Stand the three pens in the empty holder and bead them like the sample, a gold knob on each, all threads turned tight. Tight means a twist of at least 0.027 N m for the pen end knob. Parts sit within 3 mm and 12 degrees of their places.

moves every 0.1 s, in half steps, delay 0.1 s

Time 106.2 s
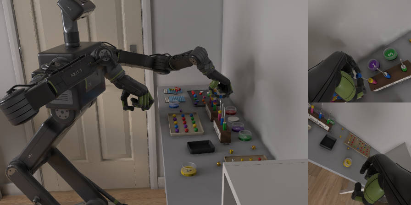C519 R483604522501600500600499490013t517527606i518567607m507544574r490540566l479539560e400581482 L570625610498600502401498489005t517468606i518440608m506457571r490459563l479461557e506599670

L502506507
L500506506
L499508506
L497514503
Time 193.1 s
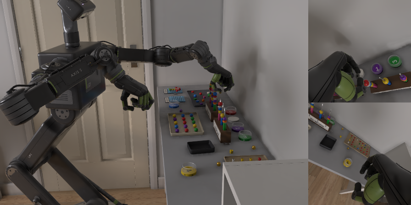C519 R483604522501600500600499490013t517527606i518567607m507544574r490540566l479539560e400581482 L571617604500600501403500475003t517466606i518441608m506457570r490459562l479460557e508587663

L495516424499516498500
L496510443498512500500
L497508464500508500500
L498502485
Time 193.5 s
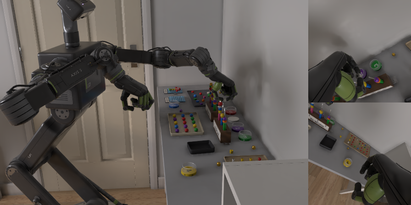C519 R483604522501600500600499490013t517527606i518567607m507544574r490540566l479539560e400581482 L570621587501600501401501487003t517466606i518441608m506457570r490459562l479460557e506587650

hold
L497498503498500500500
hold
hold
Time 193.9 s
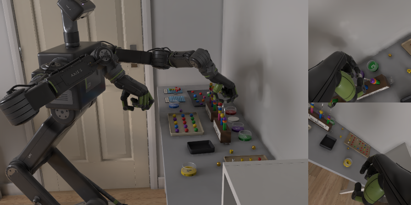C519 R483604522501600500600499490013t517527606i518567607m507544574r490540566l479539560e400581482 L569622584501600501401501489003t517466606i518441608m506457570r490459562l479460557e506587648

hold
hold
L499496504
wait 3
L496502501500500494500
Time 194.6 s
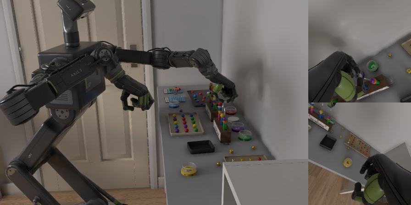C519 R483604522501600500600499490013t517527606i518567607m507544574r490540566l479539560e400581482 L569621584501600501401501489003t517466606i518441608m506457570r490459562l479460557e506587648

L494508500496500491500
L494512500498500493500
L496512501
L498510501
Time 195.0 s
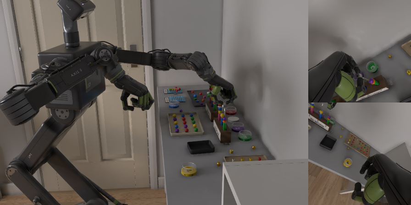C519 R483604522501600500600499490013t517527606i518567607m507544574r490540566l479539560e400581482 L569624584506600500401506489003t517466606i518441608m506457570r490459562l479460557e506589650

L501508504
L502506507
L502506507
L501506504
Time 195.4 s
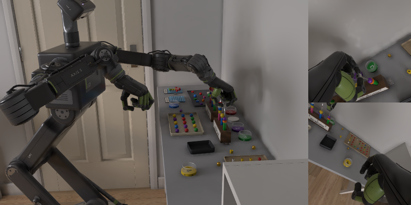C519 R483604522501600500600499490013t517527606i518567607m507544574r490540566l479539560e400581482 L569626584506600500401506489003t517466606i518441608m506457570r490459562l479460557e506591650

L499506504
L498512501
L498520501
L498522501
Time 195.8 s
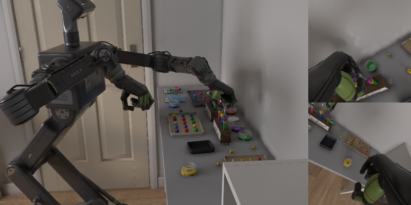C519 R483604522501600500600499490013t517527606i518567607m507544574r490540566l479539560e400581482 L570629584506600500401506489003t517466606i518441608m506457570r490459562l479460557e506592650

L498520501
L498510501
L498502501
hold
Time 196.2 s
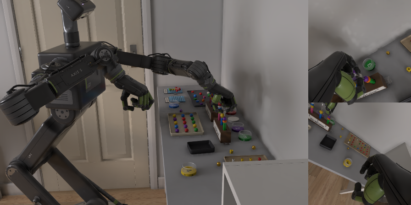C519 R483604522501600500600499490013t517527606i518567607m507544574r490540566l479539560e400581482 L570632584506600500401506489003t517466606i518441608m506457570r490459562l479460557e505594650

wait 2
Lt500499500i500501500
Lt500501500i500499500
Lt500503501i500497500
hold
Lt500501500
L499494504i499499500m500500502r500500502l500500501
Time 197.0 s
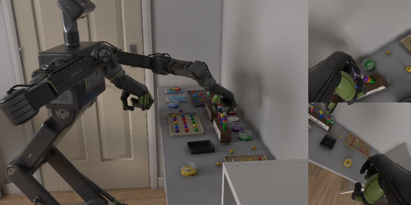C519 R483604522501600500600499490013t517527606i518567607m507544574r490540566l479539560e400581482 L569633584506600500401506489007t517469607i518438608m506457570r490459562l479460557e505594650

L499480504m500500503l500500502
L497462503i500499500m500500503r500500502l500501502
L496444507m500500502r500500502l500500501
L496434515500498500500t500502500i500498500l501500501
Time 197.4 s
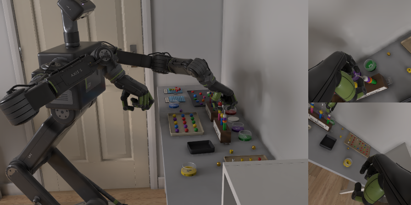C519 R483604522501600500600499490013t517527606i518567607m507544574r490540566l479539560e400581482 L569629584506600500401506489007t517469606i518437608m506457573r490459564l478460558e506592650

L494446538500492500500l501500501e508470525
L490464562500488498500t500502500m500499501
L488484588500484498500
L486494604500480500500
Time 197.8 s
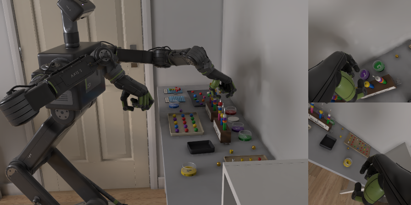C519 R483604522501600500600499490013t517527606i518567607m507544574r490540566l479539560e400581482 L568618592507600500402507484010t517471606i518435608m506457574r490459566l479461559e508587657

L487498608500478500500
L487498608500478498500
L485500608502480499500e490504580
L485498608502480500500
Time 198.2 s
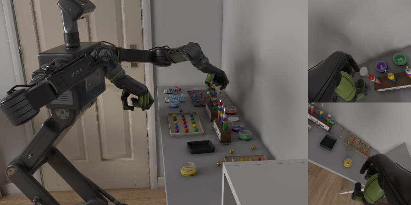C519 R483604523501600500600499490013t517527606i518567607m507544574r490540566l479539560e400581482 L566617615508600501406508468011t517471606i518435608m506456574r490459566l479461559e507590675

L487500608500478500500
L486500610500478498500
L487498608502478499500
L485500608502478500500e472496567
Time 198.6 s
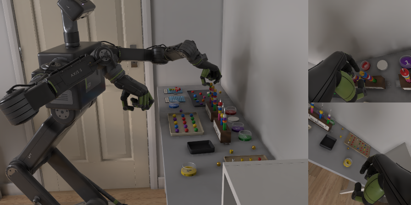C519 R483604522501600500600499490013t517527606i518567607m507544574r490540566l479539560e400581482 L563617639509600503412510453011t517471606i518435608m506456574r490459566l479461559e503592693

L485502608502480500500
L487506608502480499500
L487512608502478499500
L487520608502478499500
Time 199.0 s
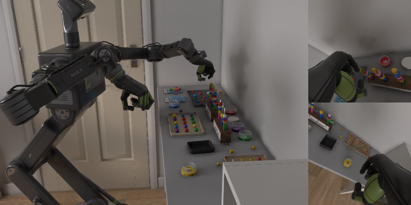C519 R483604522501600500600499490013t517527606i518567607m507544574r490540566l479539560e400581482 L561618663509599506421511440011t517471606i518435608m506456574r490459566l479461559e496592708

L486524604502478499500
L486530604502478499500e456496551
L487534600502478499500
L487536600502478500500
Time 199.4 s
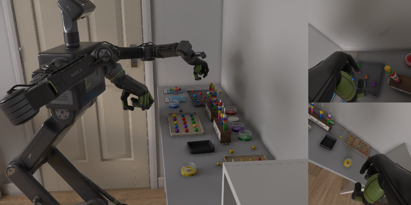C519 R483604523501600500600499490013t517527606i518567607m507544574r490540566l479539560e400581482 L559624686509599509432512428011t517471606i518435608m506456574r490459566l479461559e486592721

L487538598502480500500
L487538598502480499500
L485538597502478499500
L485538599502478499500
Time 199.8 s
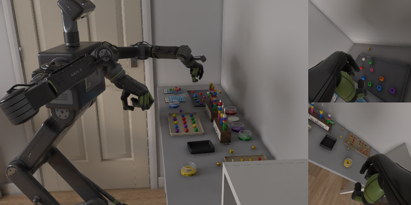C519 R483604523501600500600499490013t517527606i518567607m507544574r490540566l479539560e400581482 L556633708507599511445514418011t517471606i518435608m506456574r490459566l479461559e477593729

L487538600502478499500
L487536598502480499500
L487536600502480499500
L487536598502478499500
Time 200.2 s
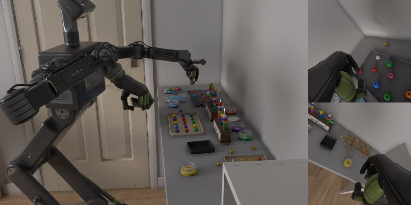C519 R483604523501600500600499490013t517527606i518567607m507544574r490540566l479539560e400581482 L554642731506599514459515410011t517471606i518435608m506456574r490459566l479461559e471593734

L487534590502480499500
L488530578502484499500e495500503
L491520558502488499500e502496500
L493512535502492499500
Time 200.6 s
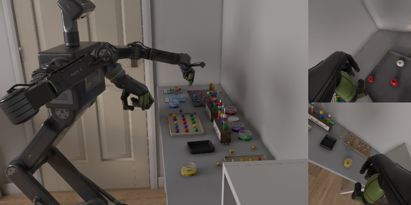C519 R483604523501600500600499490013t517527606i518567607m507544574r490540566l479539560e400581482 L552651751504599516473516405011t517471606i518435608m506456574r490459566l479461559e468593735

L496504515
hold
L498498500
hold
